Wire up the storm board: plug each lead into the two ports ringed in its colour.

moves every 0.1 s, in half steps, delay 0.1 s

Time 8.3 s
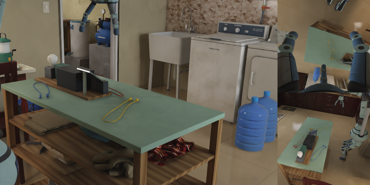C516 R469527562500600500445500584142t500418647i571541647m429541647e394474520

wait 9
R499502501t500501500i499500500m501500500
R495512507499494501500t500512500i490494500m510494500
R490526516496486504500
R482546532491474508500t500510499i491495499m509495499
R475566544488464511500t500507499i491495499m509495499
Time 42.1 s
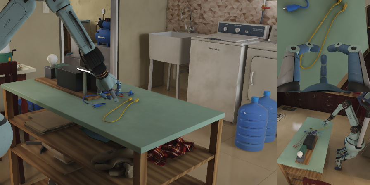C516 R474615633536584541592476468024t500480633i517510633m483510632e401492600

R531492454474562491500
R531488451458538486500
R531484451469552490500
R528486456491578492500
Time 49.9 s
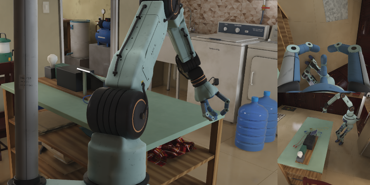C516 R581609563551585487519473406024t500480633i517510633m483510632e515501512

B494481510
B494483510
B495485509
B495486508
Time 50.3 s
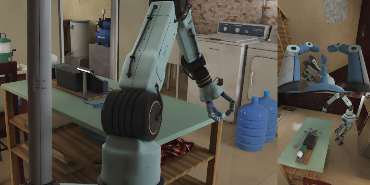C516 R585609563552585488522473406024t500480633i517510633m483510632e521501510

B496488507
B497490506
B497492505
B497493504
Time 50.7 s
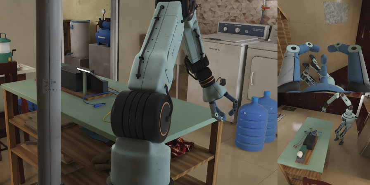C516 R588609563552585489524473407024t500480633i517510633m483510632e526501509

B498495502
B499497501
hold
B500499501
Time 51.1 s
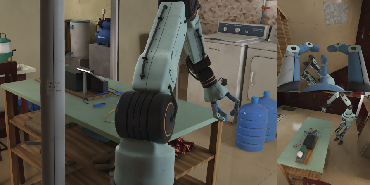C516 R590609562552585490525473407024t500480633i517510633m483510632e528501508

hold
B500497502
B500496503
B500495504
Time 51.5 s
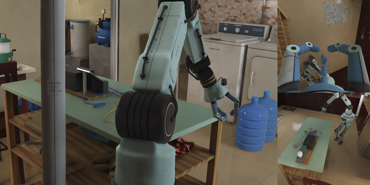C516 R590609563552585490525473407024t500480633i517510633m483510632e528501508

B500494505
B500492505
B500491506
B500490507
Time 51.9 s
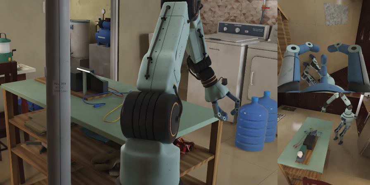C516 R591609564552585490526473407024t500480633i517510633m483510632e530501509

B500489508
B500488509
B500487509
B500486510
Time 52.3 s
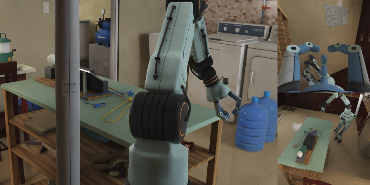C516 R593609566552585492529473408024t500480633i517510633m483510632e533501509

B500485511
B501483512
B501482513
B500481513
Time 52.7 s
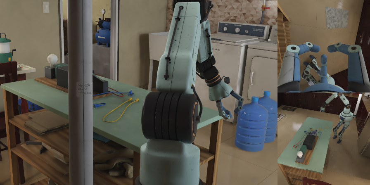C516 R596609570553585494532473409024t500480633i517510633m483510632e538501510

B500481514
B500480515
B500479515
B500477516
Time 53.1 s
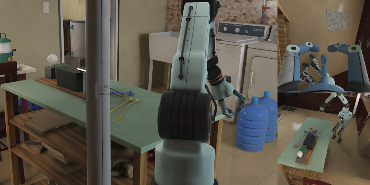C516 R599609574553585496536473411024t500480633i517510633m483510632e544501512

B501476517
B501475518
B500475518
B500474519
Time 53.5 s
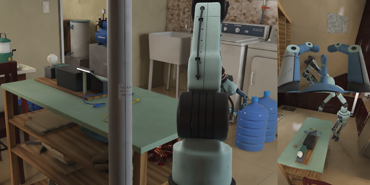C516 R604609579553585499541473413024t500480633i517510633m483510632e551501515

B501473519
B501471520
B500471521
B500471521
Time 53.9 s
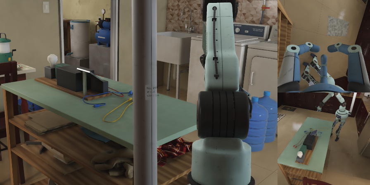C516 R608609586553585502546473415024t500480633i517510633m483510632e559501518

B501470522
B501469522
B501468523
B501467523
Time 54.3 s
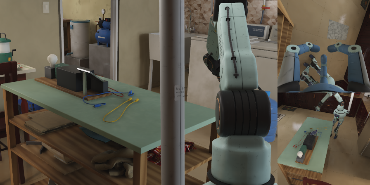C516 R611609592553585505551473418024t500480633i517510633m483510632e568501522

B500466524
B500466525
B501465525
B501464525
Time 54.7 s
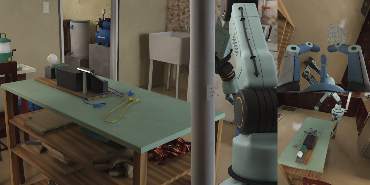C516 R616609601552585510558473423024t500480633i517510633m483510632e577501527

B501464526
B501463527
B501463527
B501462527
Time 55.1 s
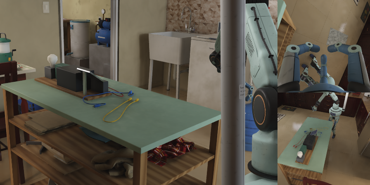C516 R620609611551585514564473428024t500480633i517510633m483510632e587501534

B501463526
B501462527
B501462528
B501461528
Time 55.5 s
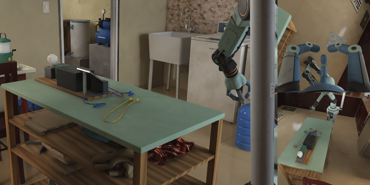C516 R622609620550585517569473432024t500480633i517510633m483510632e597501541

B501460528
B501459529
B501460529
B501460529
